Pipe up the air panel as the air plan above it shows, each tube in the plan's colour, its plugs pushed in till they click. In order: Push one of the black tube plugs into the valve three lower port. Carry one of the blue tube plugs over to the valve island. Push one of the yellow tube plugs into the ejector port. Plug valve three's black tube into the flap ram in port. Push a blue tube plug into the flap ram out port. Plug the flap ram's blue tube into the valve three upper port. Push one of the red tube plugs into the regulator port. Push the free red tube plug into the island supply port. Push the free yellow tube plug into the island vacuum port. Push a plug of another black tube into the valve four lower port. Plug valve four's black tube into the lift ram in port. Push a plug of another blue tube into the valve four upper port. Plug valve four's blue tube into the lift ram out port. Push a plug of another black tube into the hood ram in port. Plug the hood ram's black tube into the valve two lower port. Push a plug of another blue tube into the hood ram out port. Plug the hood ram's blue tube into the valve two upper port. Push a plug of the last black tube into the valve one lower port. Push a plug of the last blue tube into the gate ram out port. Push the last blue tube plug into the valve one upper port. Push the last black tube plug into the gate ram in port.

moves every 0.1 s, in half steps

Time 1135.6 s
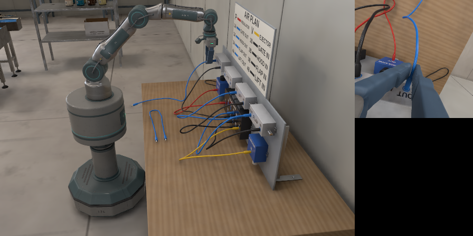C530 R539661686499600500487500599008e445595690

R525498504
hold
hold
R513498502500500497512
R501498501
R496498501500500500500
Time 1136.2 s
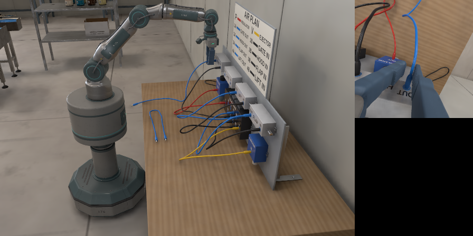C530 R540662687500600500487500599020e445595691

R484494501
R475480499
R465466497
R441452491
R417446486500504500508
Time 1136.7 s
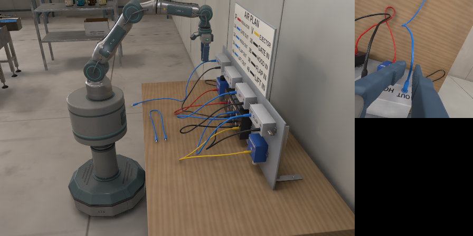C530 R530654685500600500487500599020e437588690

R391456477497520500500
R376476469494538503500
R374490468491560502500
R383496468490576504500
R390498470490582507500
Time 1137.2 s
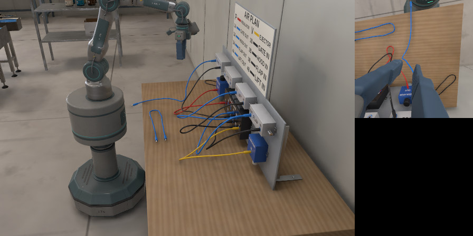C530 R498650677497600494536506593028e409573691

R394498472490584509500
R395498473491586511500
R395498473491586511500
R394498475492584512500
R392498476496584514500
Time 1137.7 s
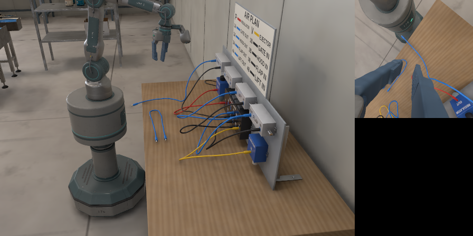C530 R470650669483598495590518539028e391569691

R395502476499584514500
R396510478499584514500
R401524479502584514500
R408540481502586514500
R424560485504586513500
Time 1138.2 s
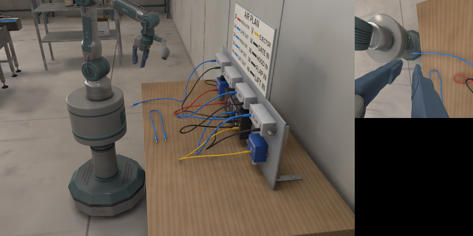C530 R444657664475596515589529464028e379568693

R441576488508584512500
R459588494509582510500
R476598497508582509500
R490606501510580508500
R500610503510576505500
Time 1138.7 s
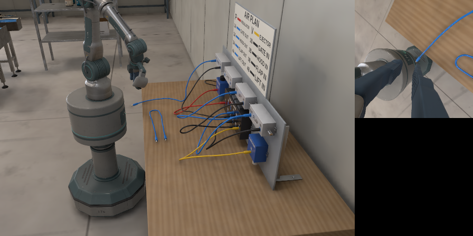C530 R437684663488591540536541417028e385568687

R503608503507558502500
R501602501503536500500
R499586501500518497500
R499568501499506499500
R499544501
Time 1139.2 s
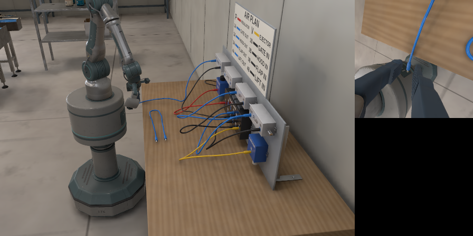C530 R437708663498589545514545412028e398572673

R499528501
R499514501
hold
hold
R499498501
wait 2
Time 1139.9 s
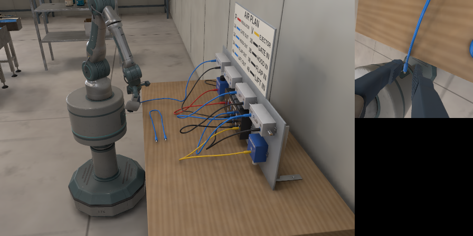C530 R437711663498590544515544411028e401574670

hold
hold
hold
R498498504
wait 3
R497504511500500494493
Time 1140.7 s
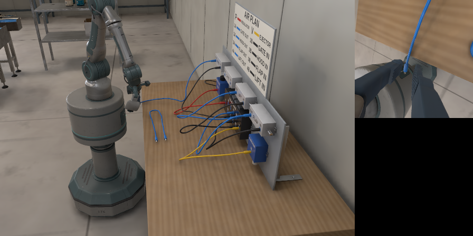C530 R437711663498590544515544411028e401574670

R497510521499500490500
R497514527499500490500
R499518525501498489500
R499524523500498492500
R499524520
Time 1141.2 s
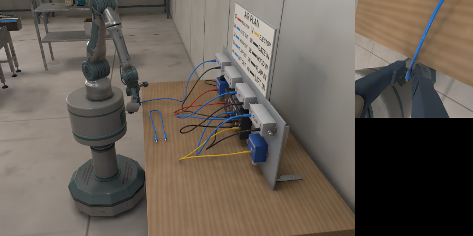C530 R437717669505590544520542412021e402574670

R499520514
R498516510
hold
R498500504
hold
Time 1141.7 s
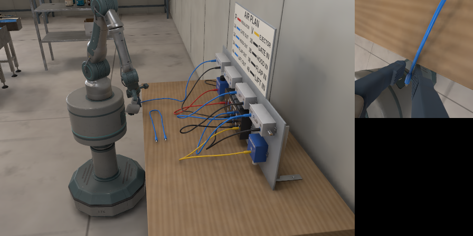C530 R437720671505590544519542412021e405575668

hold
R498496504
R500496506500500500479
R498496504
hold
hold
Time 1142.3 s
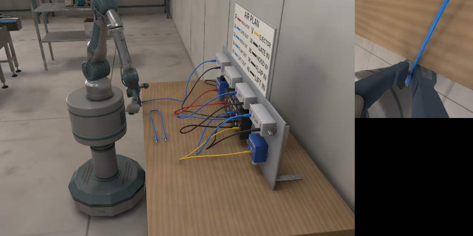C530 R437720672505590544519542412011e404575669

hold
hold
hold
R497494503
R497486503
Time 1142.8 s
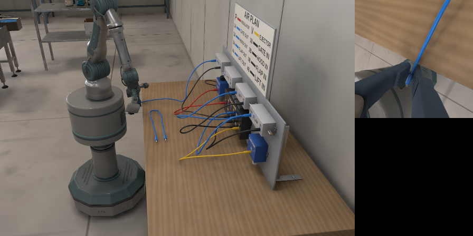C530 R437719672505590544519542412010e404575669

R497472503
R497462500
R497460500
R499466501
R499478501500500500500
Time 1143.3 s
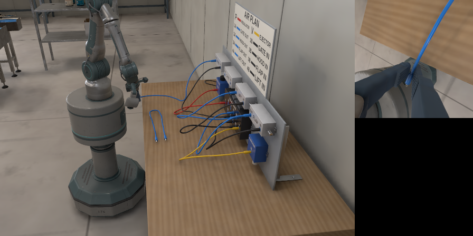C530 R437710672505590544519542411010e397572675

hold
hold
hold
hold
R503480500
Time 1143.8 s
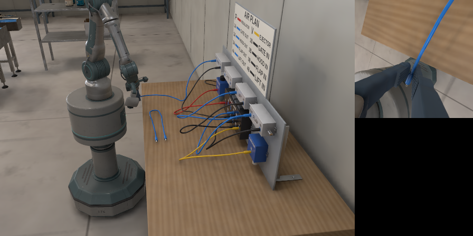C530 R437710671505590544519542412010e396571676

R511456498497498500500
R519430494493490504500
R526412487490484507500
R534400481488478508500
R538398474488472508500
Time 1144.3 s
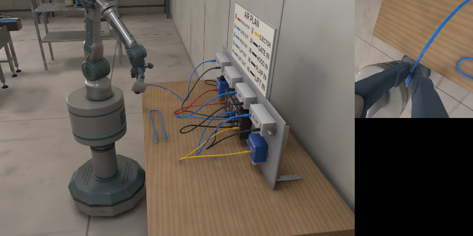C530 R444688668496593536530535411010e387569686

R544400468486460505500
R549406462484448503500
R549416459484438501500
R550428457487432498500
R550436457489428497500
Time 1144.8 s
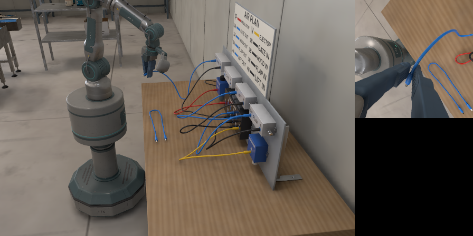C530 R458666657481597516572525435010e390569687

R552444456490428495500
R555452451492428497500
R559458446492426500500
R565466444493426501500
R568474444493428501500
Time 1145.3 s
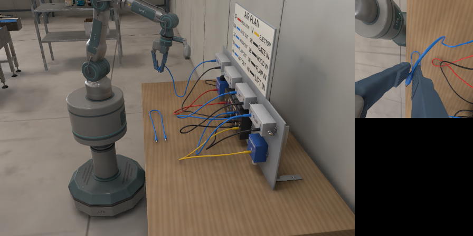C530 R474655643478598495598521495010e401572683

R567484443492430500500
R567492443493428498500
R570498443493428495500
R574506442493428495500
R577514442492428497500
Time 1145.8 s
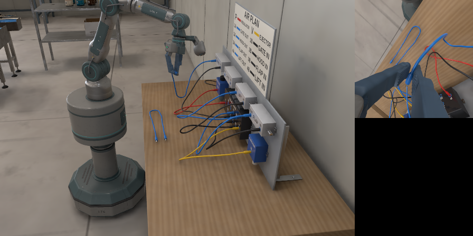C530 R494654627489597478580521556010e413576678

R580522442490428498500
R581530443487428498500
R582536445487428498500
R584544446486430496500
R585552445488434495500
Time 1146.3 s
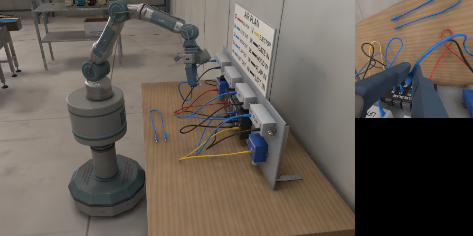C530 R517665612508594467529529591010e425583672

R582558445489442494500
R578564446490450492500
R568568450492458491500
R559566458495466491500
R550556469497476494500
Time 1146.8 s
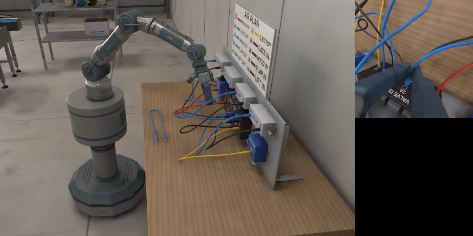C530 R537682598526591468492535594010e437595662

R542544478499486496500
R532532490500492497500
R520518495
R510506499
R504502502
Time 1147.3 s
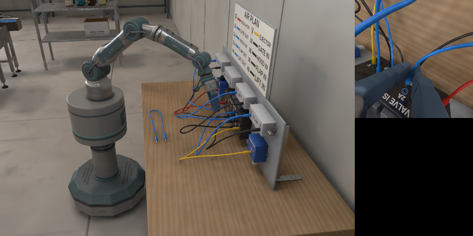C530 R543689596529591470488535593010e444603658

hold
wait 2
R499496501
R504496502
R508494503
R510494505
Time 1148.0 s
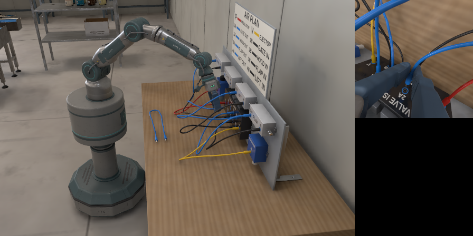C530 R545689596529591470488534593010e445604658

R510494505
R508496503
R508494503
R508494503
R507496505
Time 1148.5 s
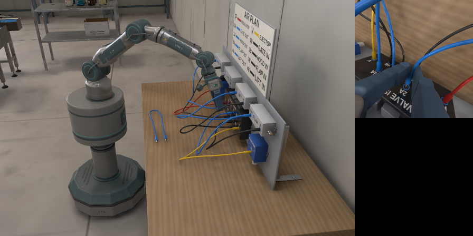C530 R548688597529591470488534593010e446606658

R504498502
R501498501
R501500501
R503500503
R503500503
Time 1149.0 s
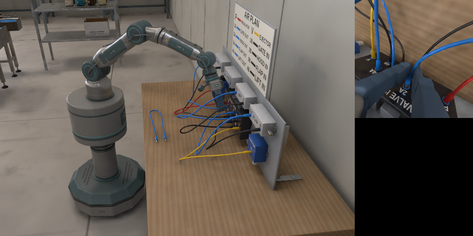C530 R549689597529591470488534593010e448607658

R501498501
R501498501
R501500501
R503500500
R503500500
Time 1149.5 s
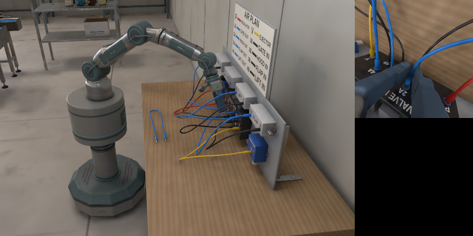C530 R550690597529591470488534593010e448608657

R503500503
hold
R501498501
R501500501500498500500
R499496501500500500500
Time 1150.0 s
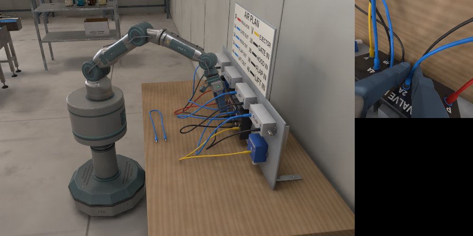C530 R551690597529591470488535593010e449609657

hold
hold
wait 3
R501496501
R504494502
R507494502
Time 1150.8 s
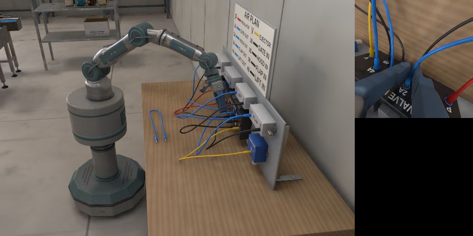C530 R551690597528591470488534593010e449609657

R508494503499498499500
R508494503
R508494503
hold
hold
R506494503
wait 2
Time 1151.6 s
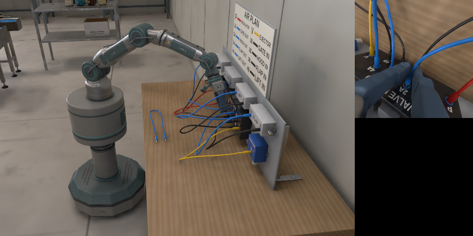C530 R552690597529591470487535593010e450610657

R510494505
R512494505
R515496508500500497500
R518496508
R521496508
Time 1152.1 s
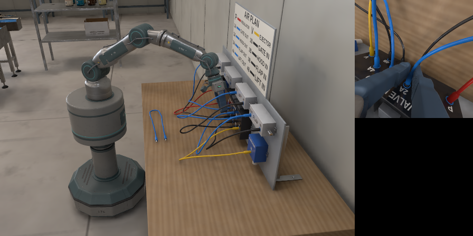C530 R552690597528591470488534593010e451611657

R524496508
R526496508
R528496510
R531496510
R531496510
